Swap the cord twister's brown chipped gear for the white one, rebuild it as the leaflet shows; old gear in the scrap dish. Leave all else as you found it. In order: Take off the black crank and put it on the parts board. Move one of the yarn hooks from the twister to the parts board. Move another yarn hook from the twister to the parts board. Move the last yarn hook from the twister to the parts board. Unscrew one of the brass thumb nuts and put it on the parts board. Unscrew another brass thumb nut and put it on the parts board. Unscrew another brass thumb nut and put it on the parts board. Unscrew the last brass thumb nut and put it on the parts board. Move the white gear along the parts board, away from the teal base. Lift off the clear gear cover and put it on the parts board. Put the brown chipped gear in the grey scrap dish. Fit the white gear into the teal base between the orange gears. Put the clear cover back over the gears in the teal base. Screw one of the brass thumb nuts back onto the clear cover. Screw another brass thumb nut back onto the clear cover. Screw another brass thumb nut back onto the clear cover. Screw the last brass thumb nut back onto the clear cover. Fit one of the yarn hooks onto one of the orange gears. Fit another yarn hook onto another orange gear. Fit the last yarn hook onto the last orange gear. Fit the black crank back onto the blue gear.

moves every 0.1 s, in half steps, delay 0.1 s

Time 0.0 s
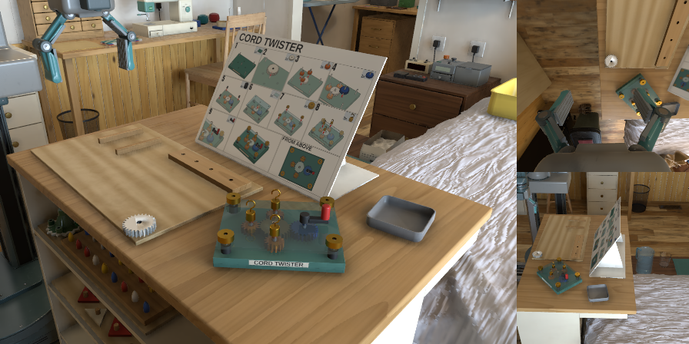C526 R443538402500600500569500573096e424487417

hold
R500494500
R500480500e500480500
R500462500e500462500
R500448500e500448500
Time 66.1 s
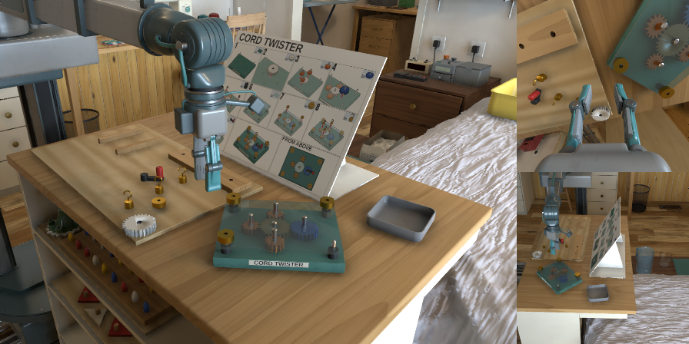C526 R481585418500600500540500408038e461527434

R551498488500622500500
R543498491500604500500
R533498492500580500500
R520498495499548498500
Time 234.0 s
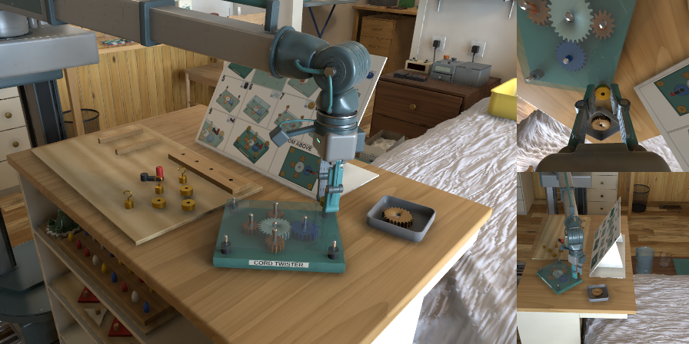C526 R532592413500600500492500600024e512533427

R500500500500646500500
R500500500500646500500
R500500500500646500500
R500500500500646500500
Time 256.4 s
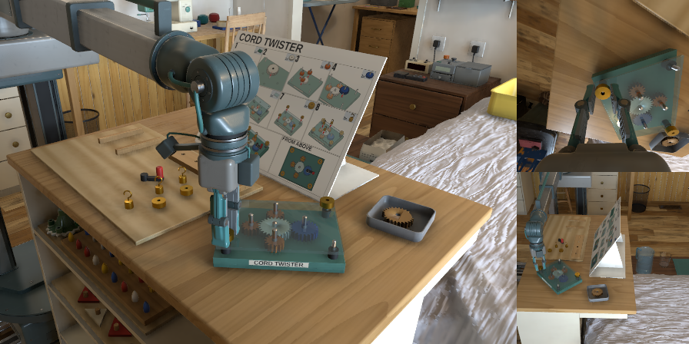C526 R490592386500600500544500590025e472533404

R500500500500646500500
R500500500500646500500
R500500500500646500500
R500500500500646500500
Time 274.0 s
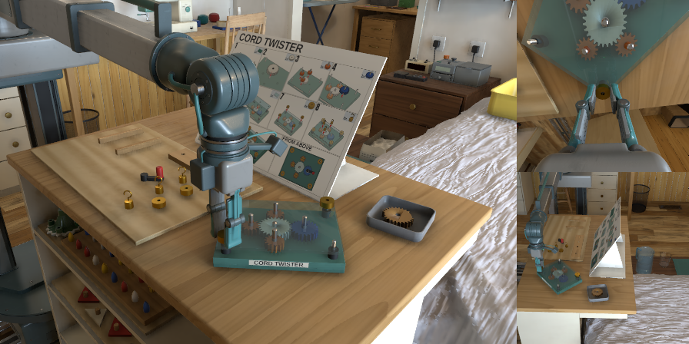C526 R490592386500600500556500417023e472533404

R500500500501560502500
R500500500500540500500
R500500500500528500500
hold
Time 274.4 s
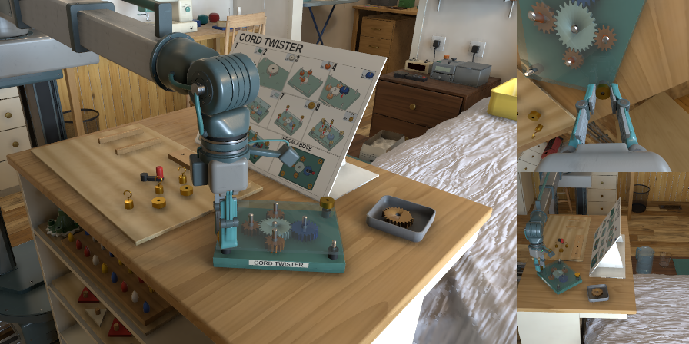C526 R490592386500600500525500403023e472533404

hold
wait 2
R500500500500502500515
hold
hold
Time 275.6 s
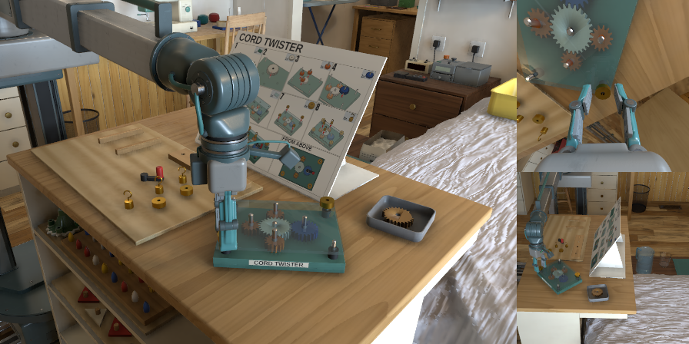C526 R490592386500600500520500402038e472533404

R495454515500482500500
R481452543500446500500
R466468571500408500500
R456488592500382500500
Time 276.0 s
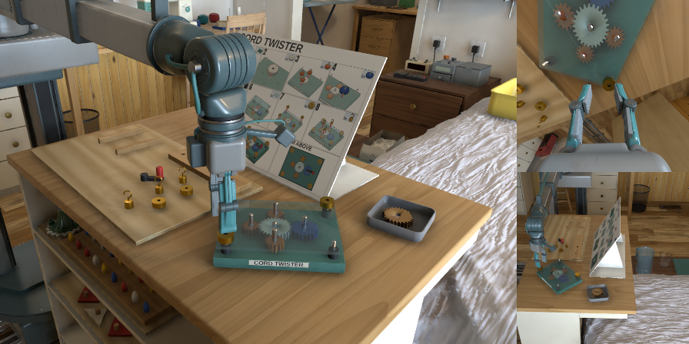C526 R488586391500600500539500408038e471528406

R454500599500372500500
R454506599500370500500
R456508598500368500500
R454508599500368500500
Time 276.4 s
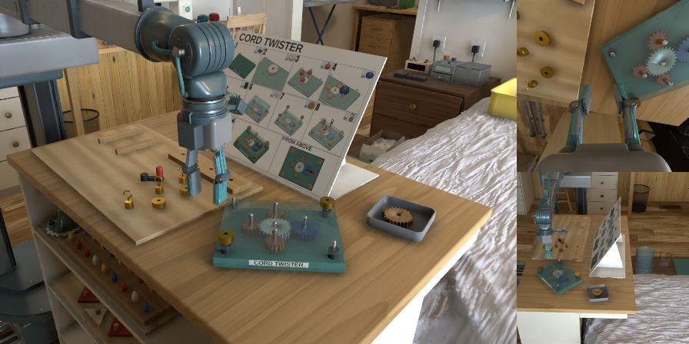C526 R480586408500600500592500462038e463527423

R454508599500368500500
R456508598501370502500
R457508594501374502500
R464506578501394502500
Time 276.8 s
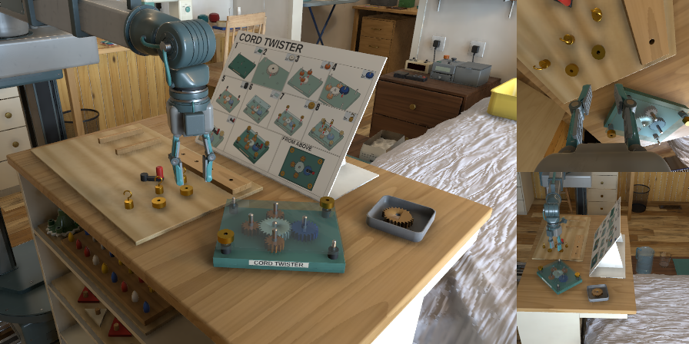C526 R472587426500600499591500541038e454528440

R471504561500418500500
R483502536502450499500
hold
hold
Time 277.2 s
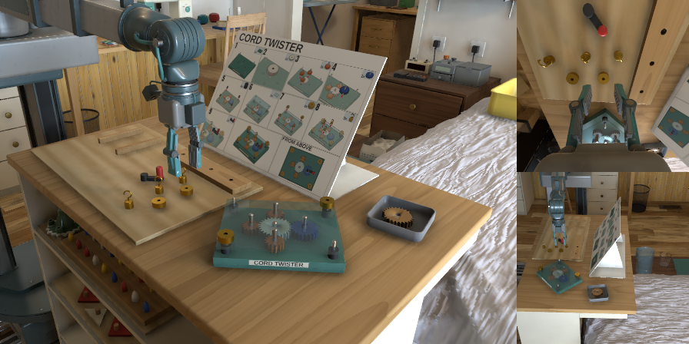C526 R467588436500600500563500578038e448529451

hold
hold
R500508500500484500500
R500520500500470500500
R500542500500464500500
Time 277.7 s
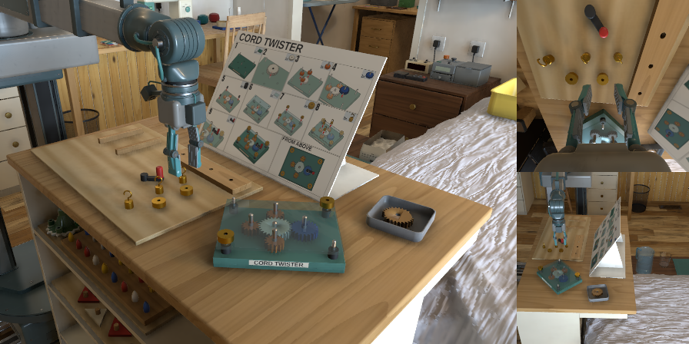C526 R467588436500600500560500580038e448529451

R500558500500470500500
R500556500500482500500
R500544500
R500526500
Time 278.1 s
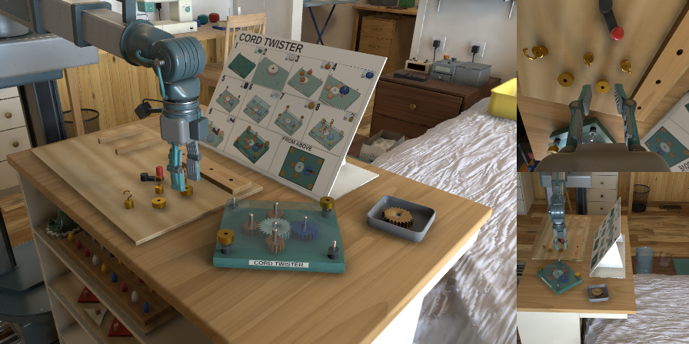C526 R467597436500600500544500590038e448536451

hold
hold
hold
R500500500500500500462
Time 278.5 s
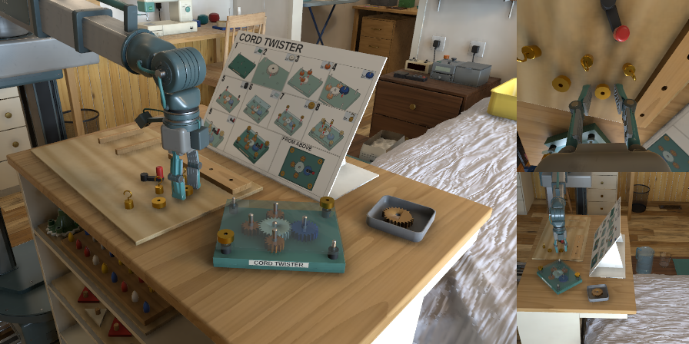C526 R467600436500600500544500590038e448539451

hold
hold
hold
hold
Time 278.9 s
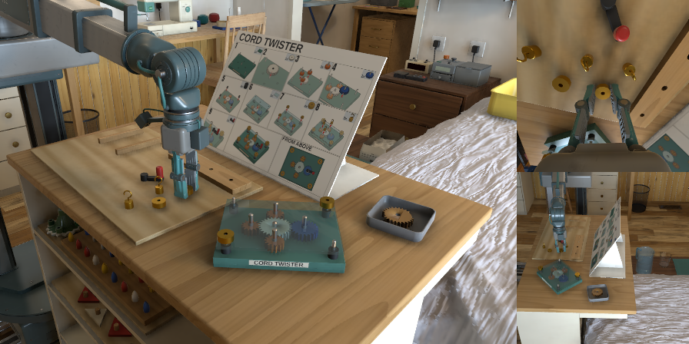C526 R467600436500600500544500590023e448539451

hold
hold
hold
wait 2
R500472500
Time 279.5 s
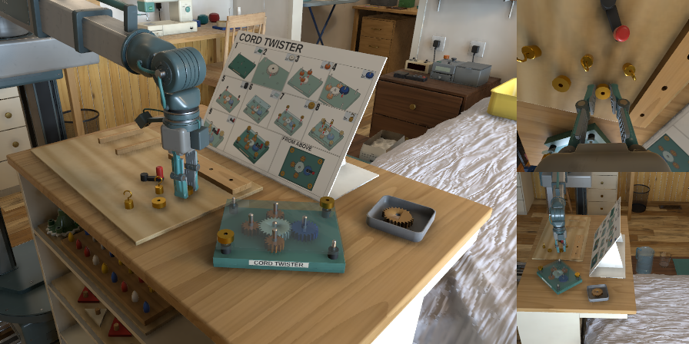C526 R467600436500600500544500590023e448539451

R501444497500492500500
R513424489500460500500
R524424479500422500500
R536446470500390500500
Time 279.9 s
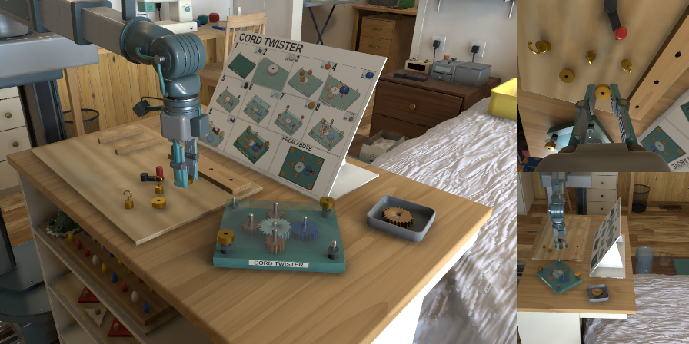C526 R468592435500600500537500593023e448532451

R541470466498374501500
R542488464498366501500
R542494464500362500500
R542496464500362500500
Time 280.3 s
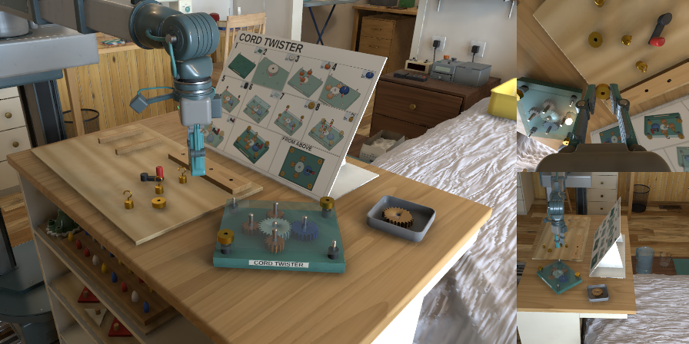C526 R475585430500600500466500594023e455526445

R542498464500362500500
R542498464500364500500
R542498464500364500500
R542498464499364498500
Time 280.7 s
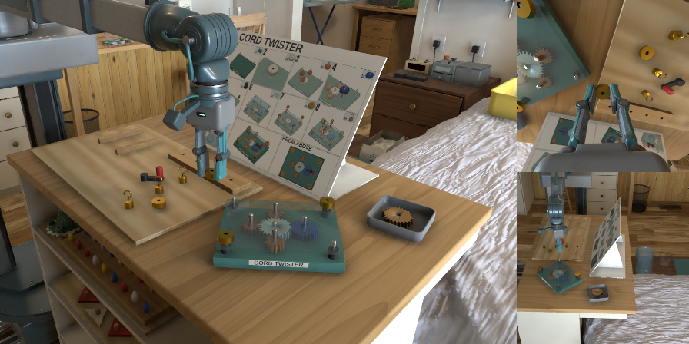C526 R482584423500600500407500536023e463526439

R541498466499366498500
R534498471500386500500
R527498475500410500500
R516498486500446500500
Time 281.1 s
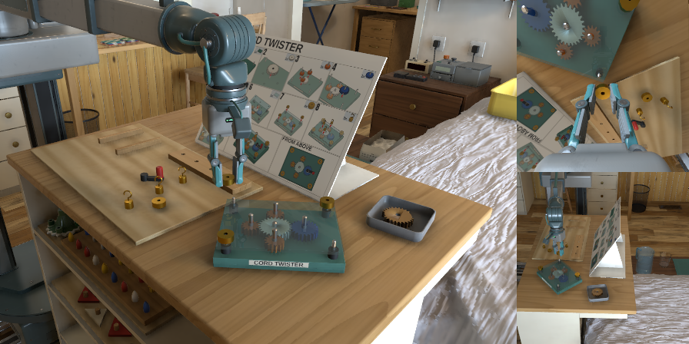C526 R490584417500600500409500458023e470526433

hold
hold
R500500500500498500500
hold
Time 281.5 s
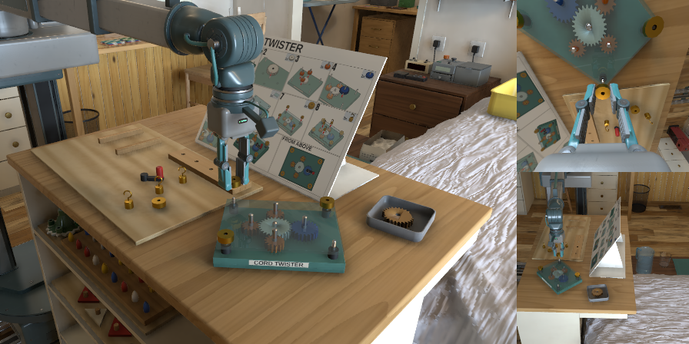C526 R492584415500600500421500438023e472526431

hold
R500518500
R500534500
R500542500
R500536500
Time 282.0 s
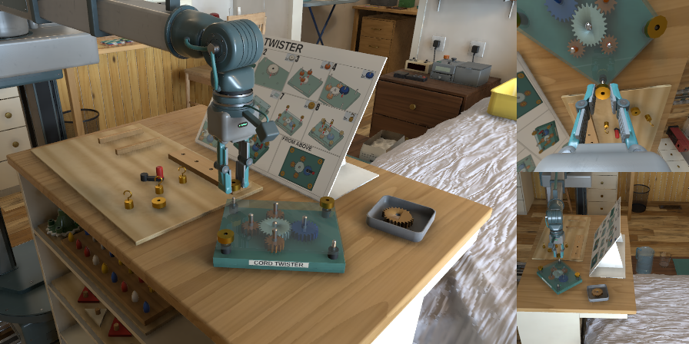C526 R492587415500600500422500438023e472528431

R500520500
hold
R500502500
hold
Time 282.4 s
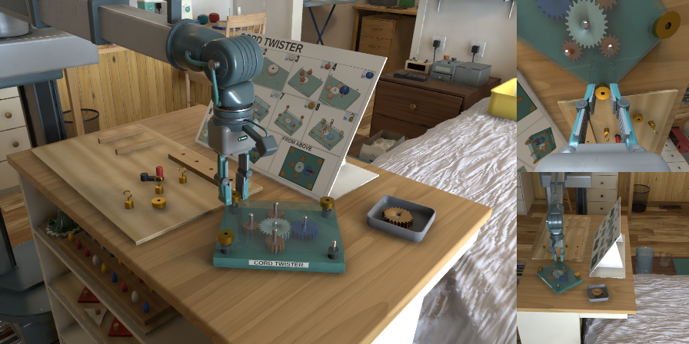C526 R492591415500600500422500438023e472532431

hold
R500500500500550500500
R500500500500600500500
R500502500500634500500
R500502500500642500500
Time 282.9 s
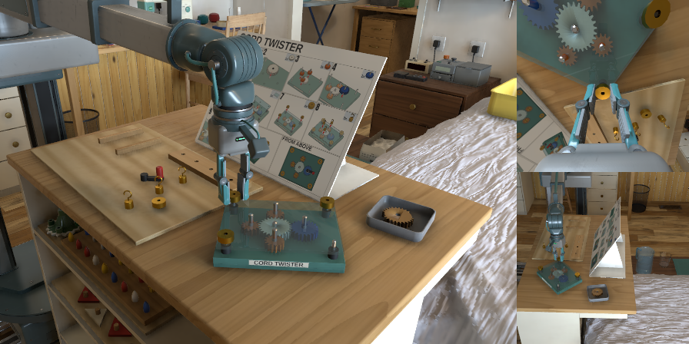C526 R492591415500600500408500460023e472532431

R500502500500644500500
R500502500500646500504
R500502500500646500500
R500502500500646500500
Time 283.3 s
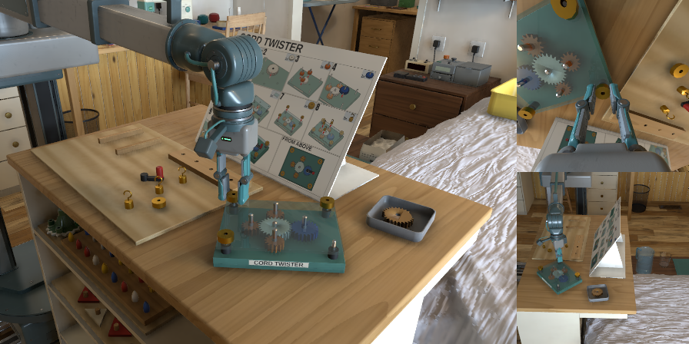C526 R492591415500600500406500535023e472532431

R500502500500646500500
R500502500500646500500
R500502500500646500500
R500502500500646500500
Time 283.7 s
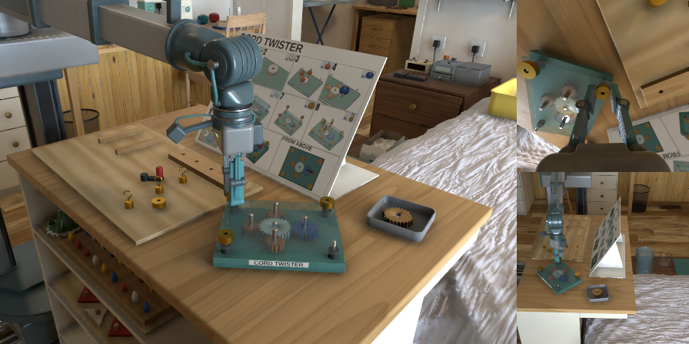C526 R492591415500600500480500598023e472532431

R500502500500646500500
R500500500500646500500
R500502500500646500500
R500502500500646500500
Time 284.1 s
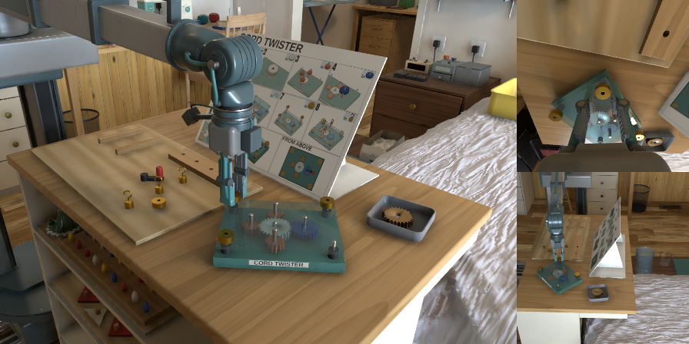C526 R492591415500600500564500577023e472532431

R500502500500646500500
R500502500500646500500
R500502500500646500500
R500502500500646500500
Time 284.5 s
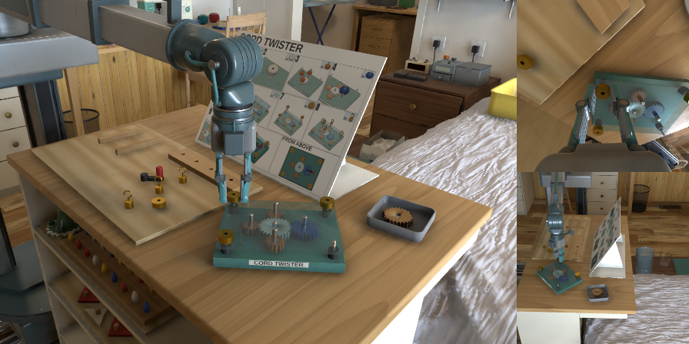C526 R492591415500600500600500498023e472532431

R500502500500644500500
R500502500500644500500
R500502500500646500500
R500502500500630500537
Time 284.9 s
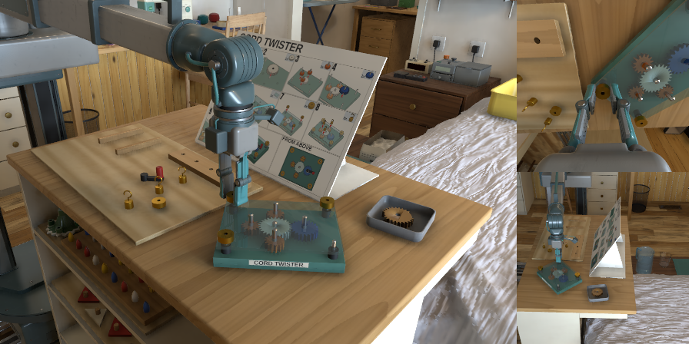C526 R492591415500600500561500421023e472532431

R500502500500548500500
R500502500500452500500
R500500500500386500500
R500498500500360500500
